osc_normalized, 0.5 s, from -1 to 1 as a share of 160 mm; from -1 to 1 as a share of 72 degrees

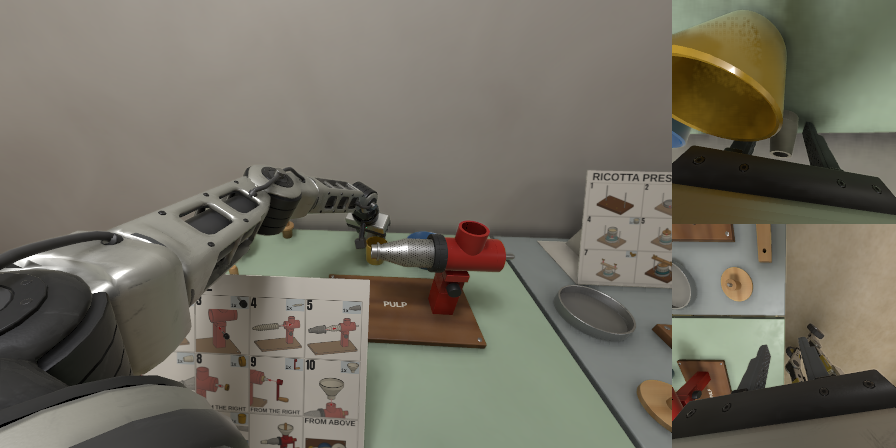R 459 -250 243, 0 0 -100, -62 -78 0, 41. L 672 405 16, 49 11 -87, -22 98 0, 55. Base. Head 41 34. Camera 107 58 501, 63 54 -56, 66 -75 0

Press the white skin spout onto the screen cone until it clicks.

[0.000, 0.000, 0.000, 0.000, 0.000, 0.000, 0.26, 0.000, 0.000, 0.000, 0.000, 0.000, 0.000, 0.56, 0.000, 0.000, 0.000, 0.000, 0.000]
